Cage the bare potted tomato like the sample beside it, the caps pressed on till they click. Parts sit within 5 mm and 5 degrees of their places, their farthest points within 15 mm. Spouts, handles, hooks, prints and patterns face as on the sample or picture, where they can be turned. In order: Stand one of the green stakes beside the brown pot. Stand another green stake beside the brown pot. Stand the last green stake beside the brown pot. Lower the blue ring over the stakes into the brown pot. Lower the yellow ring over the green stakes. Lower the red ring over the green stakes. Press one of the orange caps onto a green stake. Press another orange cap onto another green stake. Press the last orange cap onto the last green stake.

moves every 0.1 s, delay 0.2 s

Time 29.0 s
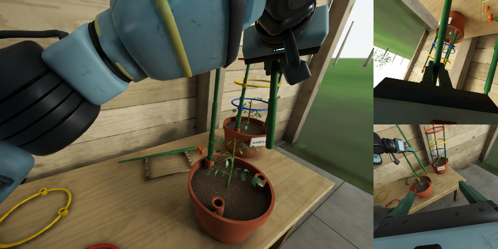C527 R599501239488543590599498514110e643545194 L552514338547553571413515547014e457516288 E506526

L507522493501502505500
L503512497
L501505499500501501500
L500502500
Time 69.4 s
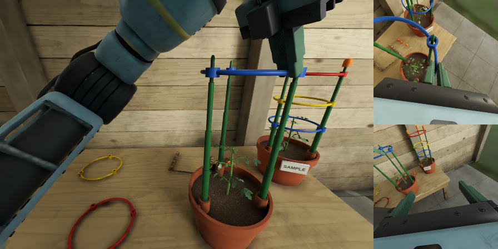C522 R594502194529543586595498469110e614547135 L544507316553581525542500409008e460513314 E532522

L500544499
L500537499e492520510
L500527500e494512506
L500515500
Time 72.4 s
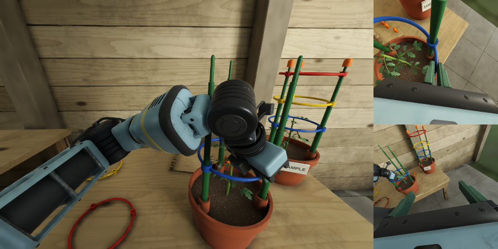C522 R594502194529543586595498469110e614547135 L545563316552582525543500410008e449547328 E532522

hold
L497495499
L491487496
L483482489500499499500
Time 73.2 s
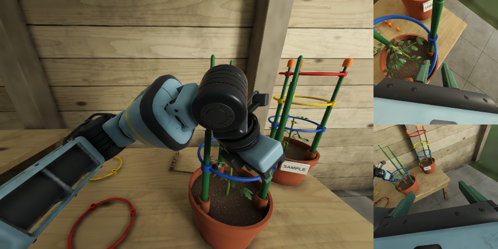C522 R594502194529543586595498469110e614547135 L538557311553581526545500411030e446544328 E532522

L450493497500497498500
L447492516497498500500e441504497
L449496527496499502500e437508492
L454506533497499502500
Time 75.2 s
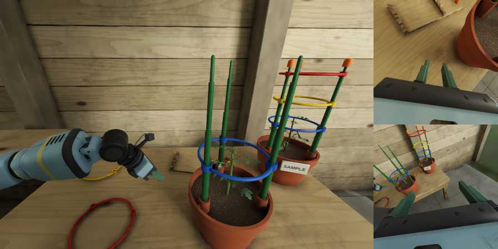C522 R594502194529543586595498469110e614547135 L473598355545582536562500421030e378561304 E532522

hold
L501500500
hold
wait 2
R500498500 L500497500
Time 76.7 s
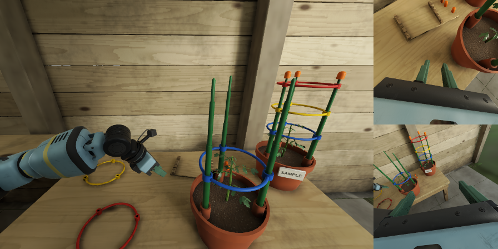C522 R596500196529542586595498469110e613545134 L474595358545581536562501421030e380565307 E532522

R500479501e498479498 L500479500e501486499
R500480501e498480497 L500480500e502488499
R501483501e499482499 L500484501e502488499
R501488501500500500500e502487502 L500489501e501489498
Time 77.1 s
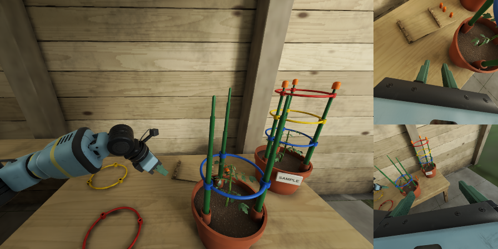C522 R597500198529542586595497469110e614546135 L476596360545581536562501421030e382568309 E532522

R501495501499500501500e502494503 Le502497499
R501499501
L500501499
L499499500500499500500
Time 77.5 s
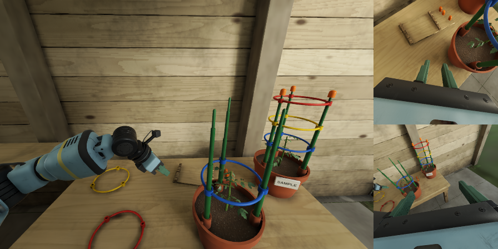C522 R598503201529542586595498469110e615548137 L477598362545581536562501421030e384572310 E532522

hold
L500499500
B501503500
B501507500
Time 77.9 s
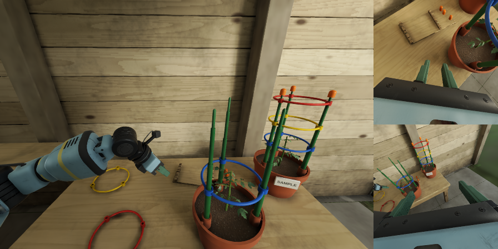C522 R598503201529543586595498469110e615547137 L477599361545582536562501422030e384572310 E532522

B502513500
B502519500
B503524500
B503527500
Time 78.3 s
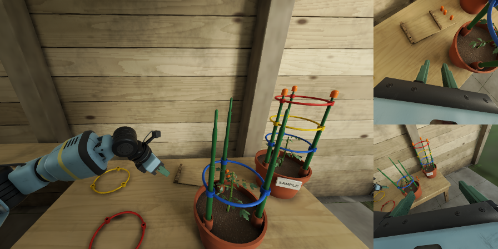C522 R598503201529543586595498469110e615547137 L477598361545582536562501422030e384572310 E532522

B504530500
B504533499
R499500500 B504535499
B504536500
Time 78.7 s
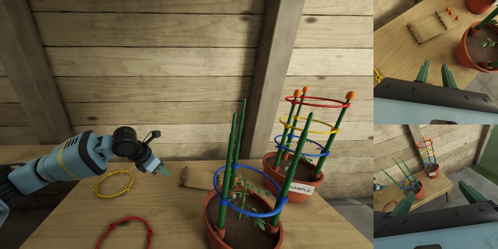C522 R598503201529543586595498469110e615547137 L477598361545582536562501422030e384572310 E532522

B504536500
B504535500
B504534500
B504531500
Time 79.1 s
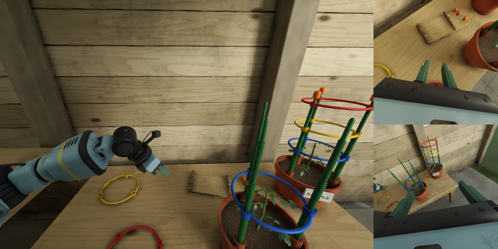C522 R598503201529543586595498469110e615547137 L477599361545582536562501422030e384572310 E532522

B504528500
B503524500
B503520500
B502515500
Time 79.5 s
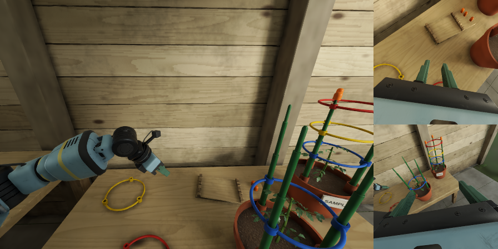C522 R598503201529543586595498469110e615547137 L477599361545582536562500422030e385572310 E532522

B501509500
hold
hold
hold
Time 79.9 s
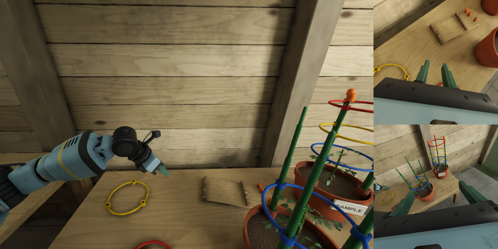C522 R598502201529543586595498469110e615547137 L477599361545582536562500422030e385572310 E532522

hold
hold
hold
hold
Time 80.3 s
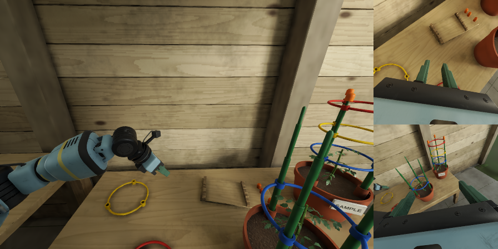C522 R598503201529543586595498469110e615547137 L477598361545582536562501422030e384572310 E532522

E498500
E483508
E457521
E430535
E417541
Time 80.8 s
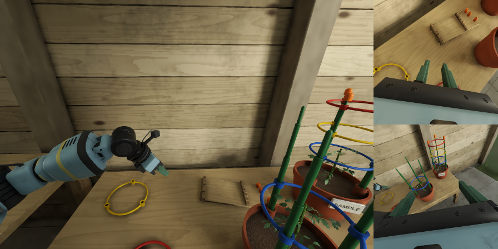C523 R599502202527543586596498471110e617547139 L475598361544582537564501423030e383572308 E531522

E427536
hold
hold
hold
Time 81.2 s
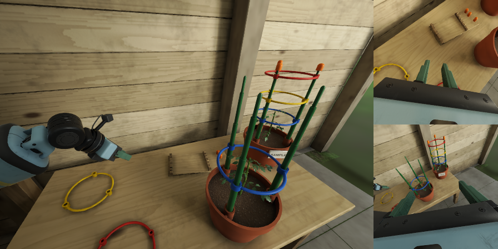C531 R602499234500543590600498501110e638544179 L435595347531582549584501446030e364568269 E513531

hold
hold
hold
hold
L493505499500493500506
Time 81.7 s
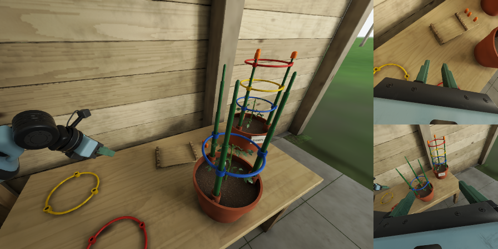C533 R601498241493543590600498509110e641543190 L426594342527582551588501452030e361568259 E509533

L485510498500486500500
L478514499499480500500
L474517501498475500500
L472519500498473500500
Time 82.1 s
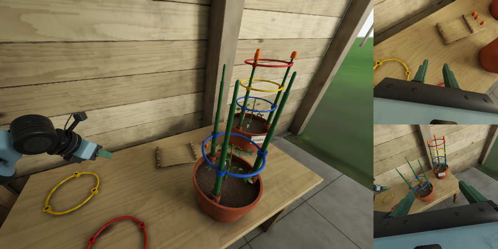C533 R601498241493543590600498509110e641543190 L422597342520582554594500465036e360567257 E509533

L471519499498472500500
L470521496499472500500
L470523494499472500500
L470524490499472500500
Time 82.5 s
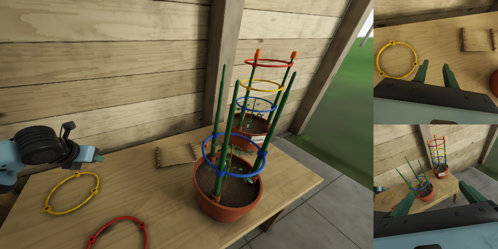C533 R601498241493543590600498509110e641543190 L410605341498583555600499505036e359567255 E509533

L470524488499472501500
L469525486499472501500
L469524485500472501500
L469523484500473501500
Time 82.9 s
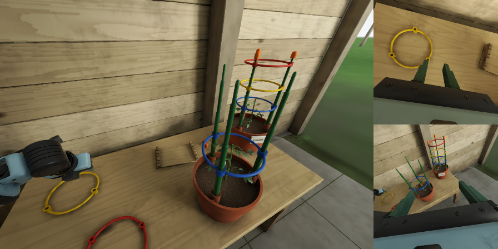C533 R601498241493543590600498509110e641543190 L397616337475584549589500546036e359569253 E509533

L468521483500473501500
L468520483500472501500
L467519482501472501500
L468520481501472501500
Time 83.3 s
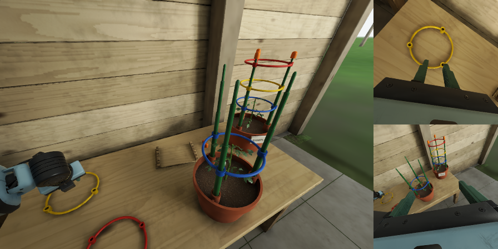C533 R601498241493543590600498509110e641543190 L383625330457583534563501578036e358571251 E509533

L468521482501473501500
L471524484500475501500
L474526485500479501500
L483524490500486501500
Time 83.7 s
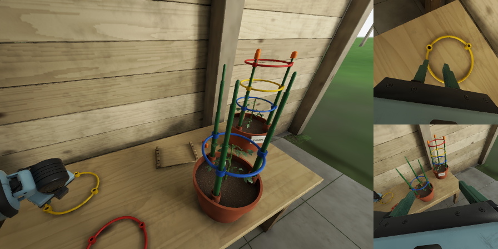C533 R601498241493543590600498509110e641543190 L369634322445582515526500597036e358572250 E509533

L491520496500493501500
L496512499
L498507499500499500500
hold
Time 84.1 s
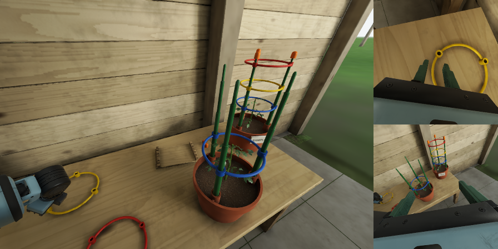C533 R601498241493543590600498509110e641543190 L362644318442582505508500600036e360577250 E509533

hold
hold
L499509501
L498519501
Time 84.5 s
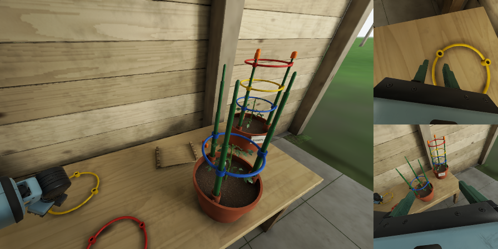C533 R601498241493543590600498509110e641543190 L362645318442582504507500600036e360577250 E509533

L498523500
L498522500
L498518500e503505502
L499514500
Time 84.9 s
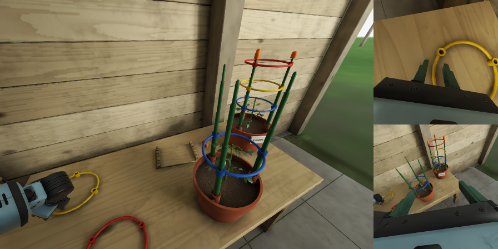C533 R601498241493543590600498509110e641543189 L361653318442582504507500600036e361581250 E509533

L499508501501500500500
L500505500
hold
hold
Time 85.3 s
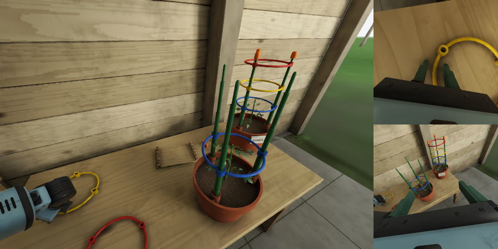C533 R601498241493543590600498509110e641543190 L360658318442582505507499600036e363583251 E509533

L500500500500500500464
hold
hold
hold
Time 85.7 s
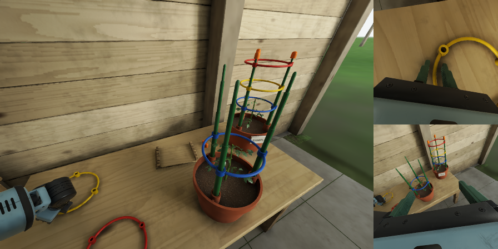C533 R601498241493543590600498509110e641543190 L360659318442582505507499600022e363583251 E509533

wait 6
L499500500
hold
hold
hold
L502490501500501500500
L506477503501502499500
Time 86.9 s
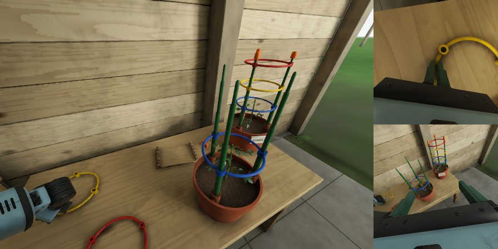C533 R601498241493543590600498509110e641543190 L360659318442582505507499600008e363583251 E509533

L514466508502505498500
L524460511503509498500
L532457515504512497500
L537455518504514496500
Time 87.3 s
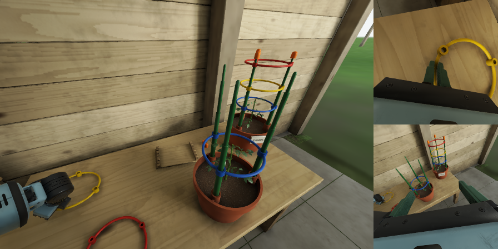C533 R601498241493543590600498509110e641543190 L363650320444582509511497599009e361579251 E509533

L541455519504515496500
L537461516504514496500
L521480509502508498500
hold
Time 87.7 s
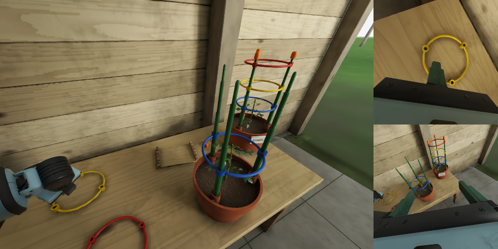C533 R601498241493543590600498509110e641543190 L379630327451584525531490595000e360575252 E509533

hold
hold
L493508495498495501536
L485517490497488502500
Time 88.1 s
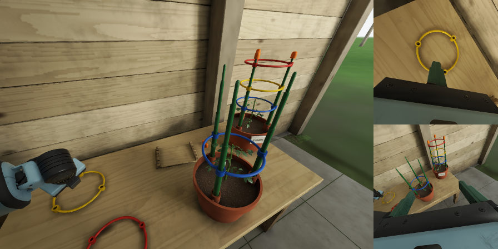C533 R601498241493543590600498509110e641543190 L384625330455584529538488592000e361574254 E509533

L479523485496483503500
L476525483495480504500
L479526483495480504500
L483524486496483504500
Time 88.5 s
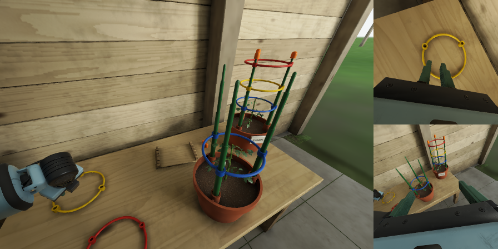C533 R601498241493543590600498509110e641543190 L378631326449584519523493597029e361577254 E509533

L489521492497490502500
L495517497499496501500
L498511499
L499506500
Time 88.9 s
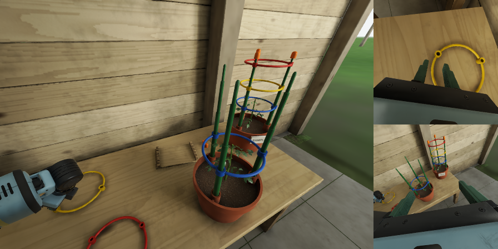C533 R601498241493543590600498509110e641543190 L371642320443582500499499600036e364582255 E509533

hold
hold
hold
L500510500
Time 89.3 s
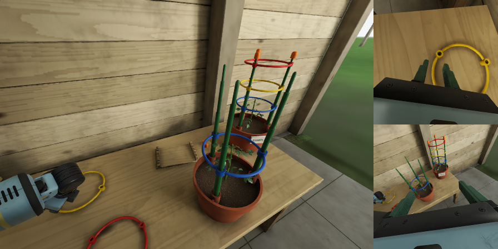C533 R601498241493543590600498509110e641543190 L370645320442582500498499600036e364584255 E509533

L499520501
L498524501
L497522501
L498518500
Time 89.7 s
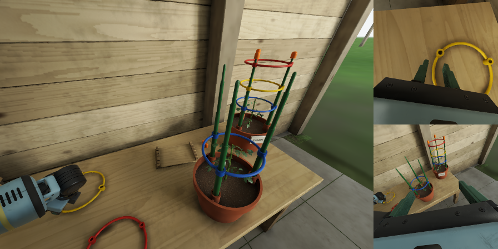C533 R601498241493543590600498509110e641543190 L370649320442582500499499600036e365586255 E509533

L499513500
L500509500
L500505500
L499502500
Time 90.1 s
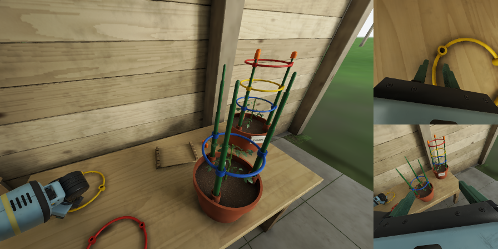C533 R601498241493543590600498509110e641543190 L369657320442582500499499600036e367589255 E509533

hold
hold
L500500500500500500464
hold
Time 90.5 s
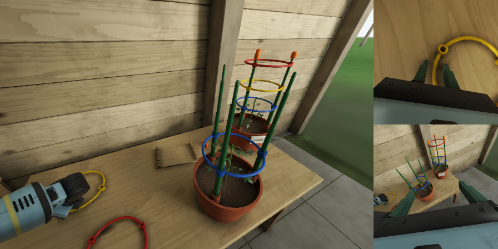C533 R601498241493543590600498509110e641543190 L369659320442582500499499600036e367590255 E509533

hold
hold
hold
hold
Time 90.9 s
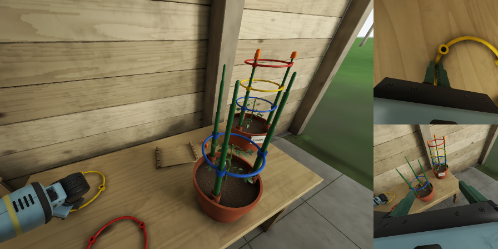C533 R601498241493543590600498509110e641543190 L369659320442582500499499600008e367590255 E509533

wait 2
L502489501500501499500
L505478503501502499500
L512467508502506499500
L519461512503510498500
L526455517505514497500
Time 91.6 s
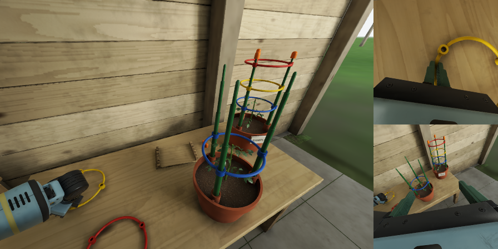C533 R601498241493543590600498509110e641543190 L370654321443582501500499600008e366587255 E509533

L532453519506517497500
L536452520506518497500
L537453521505518497500
L538454521506519497500
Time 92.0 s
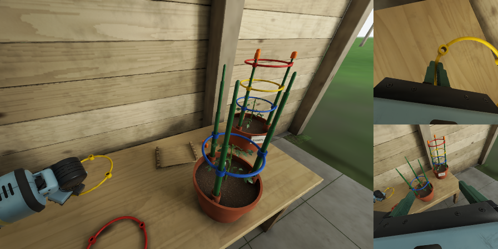C533 R601498241493543590600498509110e641543190 L381635327448584518520492598008e364582256 E509533

L538455521506519497500
L539454520506520497500
L540453520505520497500
L540454519505520496500
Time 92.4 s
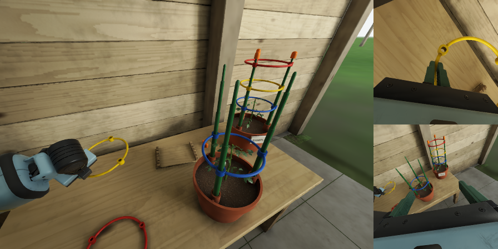C533 R601498241493543590600498509110e641543190 L397615336459583538546483587008e366579261 E509533

L540455518505520496500
L540454517505520497500
L540453516505519497500
L541452515505520497500
